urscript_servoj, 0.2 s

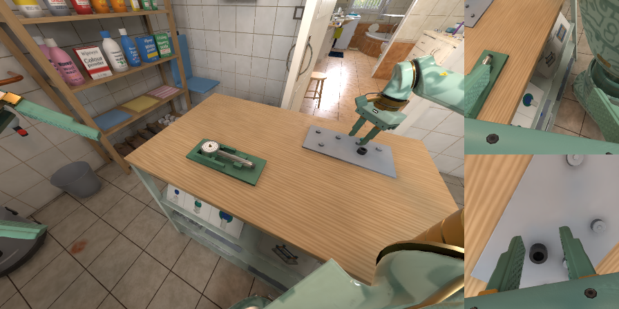R joints 97 97 -81 86 -122 110 -125, 385 -628 82, 5 5 -100, 98 -20 4, 40. L joints 84 43 -37 117 -86 106 -95, 385 99 279, -30 -75 -60, -70 59 -40, 110. Torso joints 214. Base. Camera 195 -36 429, 63 -31 -71, -44 -90 0
servoj([1.6941, 1.6890, -1.4100, 1.4999, -2.1248, 1.9196, -2.1746]) # right
rq_move(163) # right
servoj([1.4649, 0.7571, -0.6424, 2.0350, -1.4961, 1.8487, -1.6501]) # left
rq_move(0) # left
set_torso([0.214])
set_base([0.000, 0.000, 0.0000])

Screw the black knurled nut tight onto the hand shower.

servoj([1.7243, 1.6888, -1.5041, 1.4016, -2.1418, 1.8884, -2.3523]) # right
servoj([1.4593, 0.7583, -0.6451, 2.0340, -1.4976, 1.8476, -1.6554]) # left
set_torso([0.217])
